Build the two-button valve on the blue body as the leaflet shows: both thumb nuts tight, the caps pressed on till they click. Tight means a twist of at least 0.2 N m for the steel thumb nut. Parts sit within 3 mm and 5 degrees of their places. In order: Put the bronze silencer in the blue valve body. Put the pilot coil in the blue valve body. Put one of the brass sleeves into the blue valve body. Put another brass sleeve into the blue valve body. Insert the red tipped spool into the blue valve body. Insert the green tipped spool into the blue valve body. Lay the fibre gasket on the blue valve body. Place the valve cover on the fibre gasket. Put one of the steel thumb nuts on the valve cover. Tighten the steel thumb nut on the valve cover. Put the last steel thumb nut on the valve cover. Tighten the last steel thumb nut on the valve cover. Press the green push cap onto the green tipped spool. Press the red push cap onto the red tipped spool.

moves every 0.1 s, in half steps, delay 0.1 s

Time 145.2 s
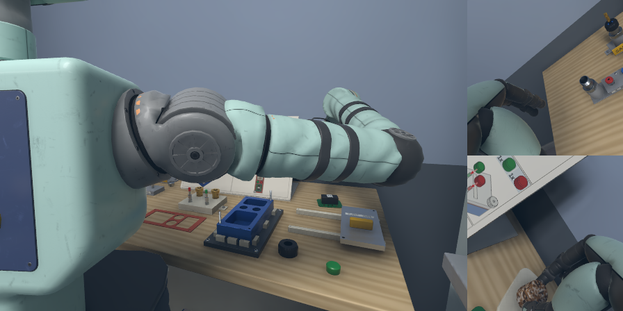C513 R569551441500600500508500600010t512524604i514554605m506538553e562527347 L348502435500600500491500400081t513510603i518411604m503410605e301488361

hold
hold
R500498498 L498500498
Re496498504 Le498492498
R498498498e494494502 Le498484496
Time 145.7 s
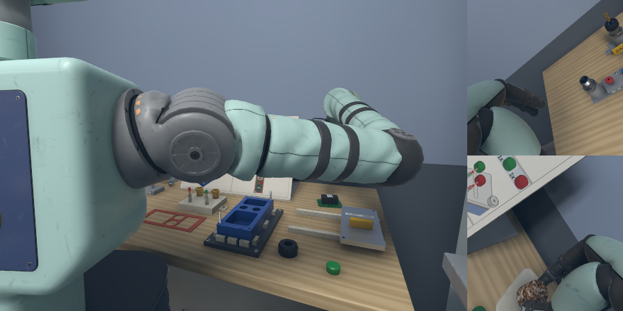C513 R569551441500600500508500600010t514524604i513554605m506538553e562527347 L348502436500600500491500400081t513510603i518411604m503410605e301488361

Re492492501 L498498496e496482494
Re492494501 Le496484496
Re492490501 Le496480496
Re490488501 Le496478496
Re490486501 Le496476496
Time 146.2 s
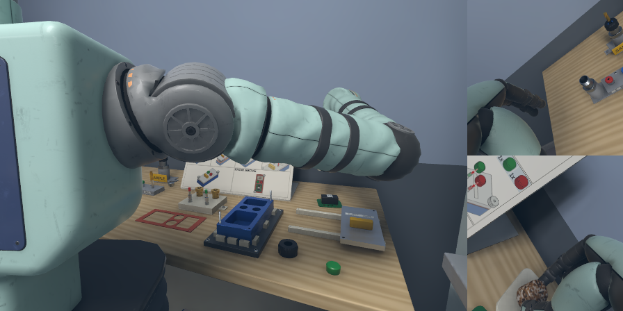C513 R569551441500600500508500600010t514524604i513554605m506538553e560525347 L348502435500600500491500400081t513510603i518411604m503410605e300483359

R500500498e490484499 Le496476496
Re488484501 Le496478496
Rt500515496e488482501 Le496478498
Re488480501 Le496480498
Re488480501 Le496480500
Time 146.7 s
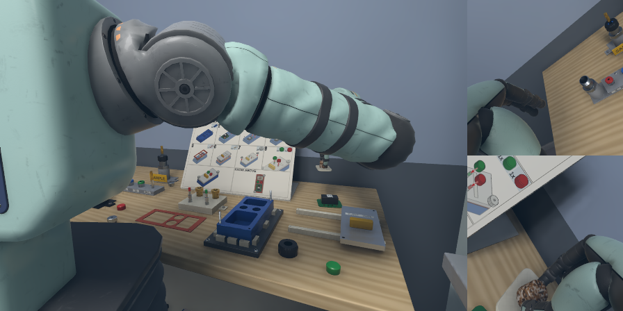C513 R569551441500600500508500600010t514524604i513554605m506538553e557520346 L348502435500600500491500400081t513510603i518411604m503410605e299475356

R498496498e486480501 Le496480500
Re486478501 Le496480500
Re486476503 Le496480500
Re486476503 Le498480500
Re486476503 Le498480500
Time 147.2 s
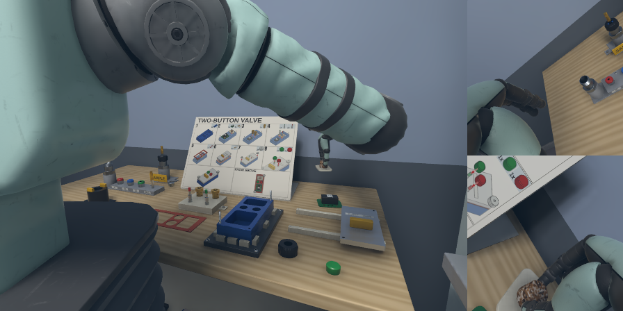C513 R569551441500600500508500600010t513524604i513554605m506538553e553513346 L348502435500600500491500400081t513510603i518411604m503410605e298469356

Re486476503 Le498482500
R500496498e488478503 Le498486500
Re490482503 L500496496e500488500
Re492486503 Le500490500
Re492488503 L498496498e500492500
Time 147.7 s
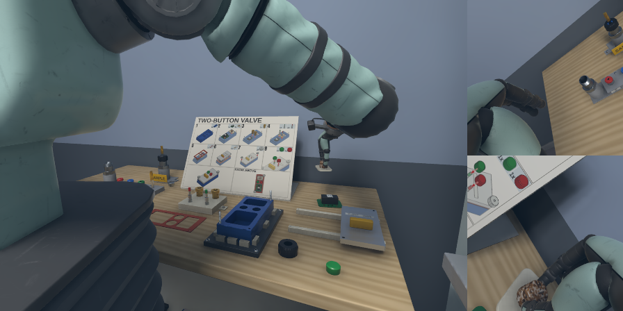C513 R569551441500600500508500600010t513524604i513554605m506538553e550507347 L348502435500600500491500400081t513510603i518411604m503410605e297464355

R498494498 L498496498e500492500
Re496492502 Le500496502
hold
hold
hold
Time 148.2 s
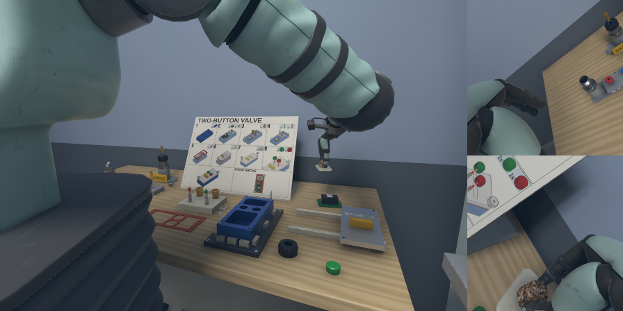C513 R569551441500600500508500600010t513524604i513554605m506538553e549505347 L348502435500600500491500400081t513510603i518411604m503410605e297462355

hold
hold
R489494491500492502500
R477496486500484502500
R465496480498476504500t500515495
R456494475498470504500
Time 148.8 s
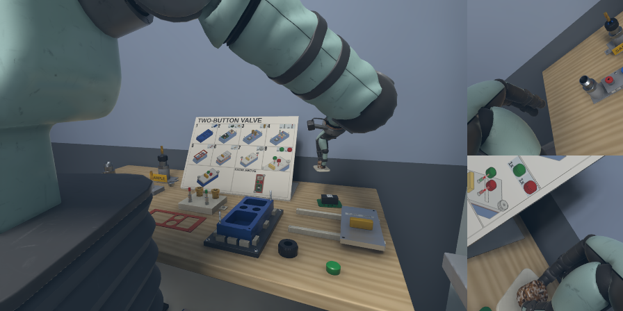C513 R566551440499600500502500600010t513524604i513554605m506538553e549505346 L348502435500600500491500400081t513510603i518411604m503410605e297462355

R450494472496468506500
R448494472496466506500
R446496472496464506500
R446496474496464506500
R446496472494466506500
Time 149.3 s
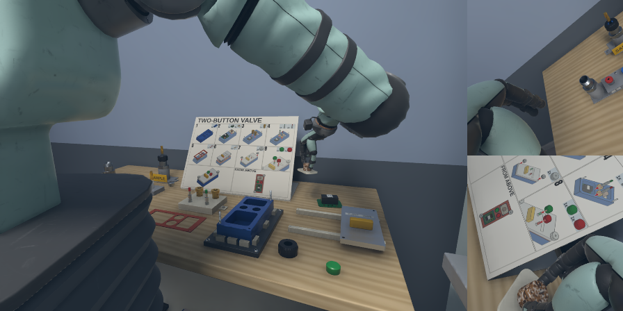C513 R552551433496600496471503596010t512524604i513554605m506538553e550506341 L348502435500600500491500400081t513510603i518411604m503410605e297462355

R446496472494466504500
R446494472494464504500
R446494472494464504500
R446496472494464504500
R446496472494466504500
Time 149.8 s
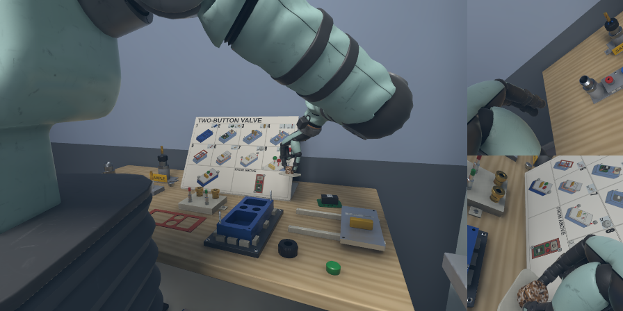C513 R538551425496599489441507581010t512524604i513554605m506538553e550507340 L348502435500600500491500400081t513510603i518411604m503410605e297462355

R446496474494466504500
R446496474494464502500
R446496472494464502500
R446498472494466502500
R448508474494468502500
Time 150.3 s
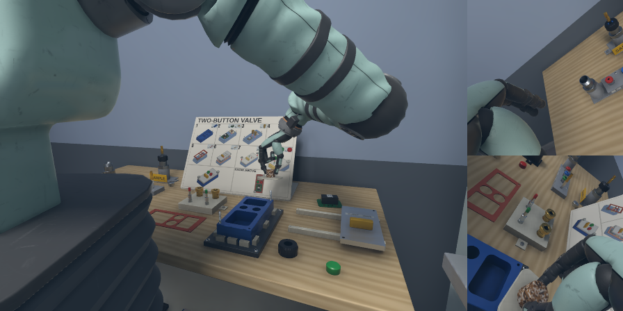C513 R523551418500598483418510556010t512524604i513554605m506538553e550507342 L348502435500600500491500400081t513510603i518411604m503410605e297462355

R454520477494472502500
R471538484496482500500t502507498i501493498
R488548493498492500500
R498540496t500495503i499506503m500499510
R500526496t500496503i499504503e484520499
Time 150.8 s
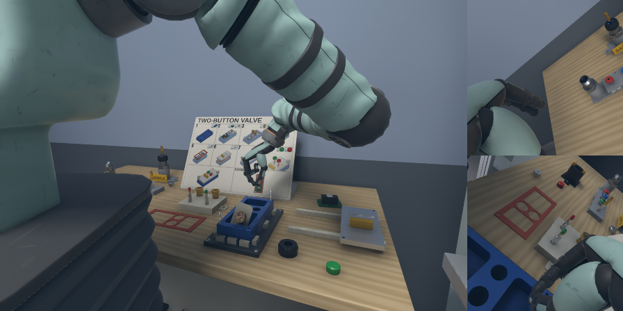C513 R513559413503598479408511537000t513534602i514543602m506538552e546511345 L348502435500600500491500400081t513510603i518411604m503410605e297462355

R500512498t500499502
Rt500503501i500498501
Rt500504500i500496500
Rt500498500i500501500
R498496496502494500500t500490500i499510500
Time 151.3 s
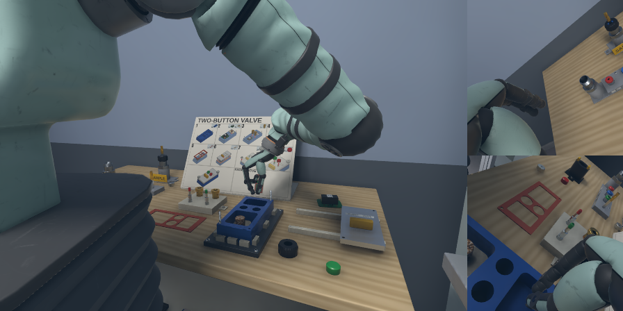C513 R513563413503598479408511537000t513533604i514546606m506537562e544514344 L348502435500600500491500400081t513510603i518411604m503410605e297462355

R497496492502486500500t500485500i499515500
R495494486502476500500
R493494483504470502500
R491494481504468502500i500503500
R489492481504466502500
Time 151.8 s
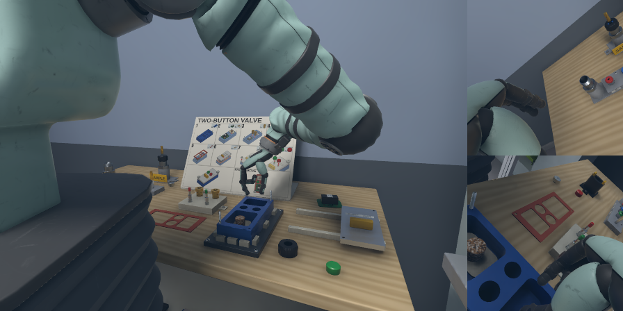C513 R512563411506598482403510522016t513519604i513559605m506537562e544513345 L348502435500600500491500400081t513510603i518411604m503410605e297462355

R491492481504464502500
R491494479504464502500
R491494479504464502500
R491494481504466502500
R491494481504466504500
